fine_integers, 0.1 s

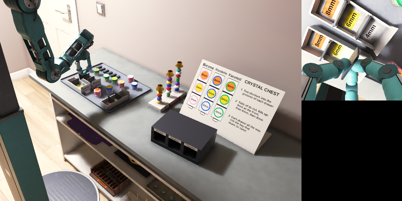R 380 119 955, 1 0 -100, -1 -100 0, 1, tips 0 -11 152, 7 4 151, -7 4 151. Base. Camera -388 -1073 1728, 62 54 -57, 68 -74 3
37954,11884,95508,-31411,152,-121,65,0,-1074,15223,657,380,15078,-654,378,15062,0,0,0

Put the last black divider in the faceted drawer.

35314,11631,93903,-31424,148,-2,0,0,71,14610,-408,-300,14322,430,-213,14378,-1,0,5
